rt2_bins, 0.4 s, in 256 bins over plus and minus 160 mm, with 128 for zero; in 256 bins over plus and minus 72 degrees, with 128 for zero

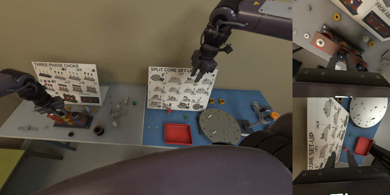R 455 -355 312, 0 0 -100, -100 0 0, 33. L 525 394 129, 0 0 -100, 19 -98 0, 27. Base. Camera 126 -17 707, 55 -14 -82, -24 -97 0

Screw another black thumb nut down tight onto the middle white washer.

0 128 128 128 128 128 128 178 128 128 128 128 128 48 227 128 128 128
